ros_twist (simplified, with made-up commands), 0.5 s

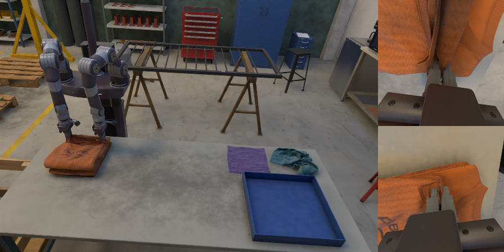R 326 -96 904, 1 0 -100, -100 -1 -1, 8. L 319 118 900, 0 0 -100, -100 0 0, 8. Base. Camera 1564 687 1952, -81 -1 -58, -5 100 5

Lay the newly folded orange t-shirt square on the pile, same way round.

right_twist: {linear: {x: -0.045, y: 0.000, z: -0.008}, angular: {x: 0.00, y: 0.00, z: 0.00}}
right_gripper: {position: 0.036}
left_twist: {linear: {x: -0.045, y: -0.001, z: -0.005}, angular: {x: 0.00, y: -0.01, z: -0.01}}
left_gripper: {position: 0.036}
cmd_vel: {linear: {x: 0.000, y: 0.000}, angular: {z: 0.000}}
